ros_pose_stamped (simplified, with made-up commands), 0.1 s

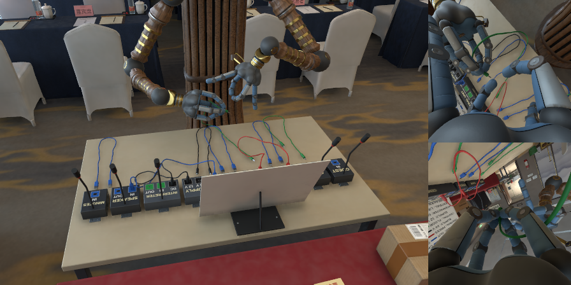R 519 -90 197, 25 95 -20, -24 27 93, 6, tips 0 -12 177, 13 0 177, 1 14 178, -13 -1 178. L 467 -32 227, 0 -57 -82, -100 0 0, 23, tips 0 21 163, 141 0 162, 0 -21 163, -139 0 163. Base. Camera 1771 -372 965, -79 16 -60, 19 98 0
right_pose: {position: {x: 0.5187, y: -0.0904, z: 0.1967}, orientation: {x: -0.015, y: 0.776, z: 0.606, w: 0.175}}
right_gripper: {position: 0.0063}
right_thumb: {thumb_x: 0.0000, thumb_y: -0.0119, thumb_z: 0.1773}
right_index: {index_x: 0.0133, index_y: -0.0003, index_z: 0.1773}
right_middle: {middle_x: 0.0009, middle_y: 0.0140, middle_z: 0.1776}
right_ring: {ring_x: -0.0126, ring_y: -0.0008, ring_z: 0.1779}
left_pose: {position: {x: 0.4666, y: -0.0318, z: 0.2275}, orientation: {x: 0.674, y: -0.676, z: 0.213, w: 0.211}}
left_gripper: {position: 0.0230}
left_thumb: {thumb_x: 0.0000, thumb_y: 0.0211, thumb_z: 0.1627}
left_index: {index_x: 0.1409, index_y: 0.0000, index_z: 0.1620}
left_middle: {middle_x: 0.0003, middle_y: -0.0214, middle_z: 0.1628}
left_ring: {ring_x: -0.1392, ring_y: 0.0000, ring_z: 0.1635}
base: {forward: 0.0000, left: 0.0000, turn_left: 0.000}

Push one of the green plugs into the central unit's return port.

right_pose: {position: {x: 0.5184, y: -0.0906, z: 0.1977}, orientation: {x: 0.036, y: 0.777, z: 0.606, w: 0.166}}
right_gripper: {position: 0.0000}
right_thumb: {thumb_x: 0.0000, thumb_y: 0.0041, thumb_z: 0.1673}
right_index: {index_x: -0.0094, index_y: -0.0001, index_z: 0.1625}
right_middle: {middle_x: -0.0002, middle_y: -0.0099, middle_z: 0.1616}
right_ring: {ring_x: 0.0124, ring_y: 0.0002, ring_z: 0.1610}
left_gripper: {position: 0.0233}
left_thumb: {thumb_x: 0.0000, thumb_y: 0.0213, thumb_z: 0.1623}
left_index: {index_x: 0.1442, index_y: 0.0000, index_z: 0.1588}
left_middle: {middle_x: 0.0004, middle_y: -0.0217, middle_z: 0.1630}
left_ring: {ring_x: -0.1456, ring_y: 0.0000, ring_z: 0.1571}
base: {forward: -0.0001, left: 0.0001, turn_left: 0.000}
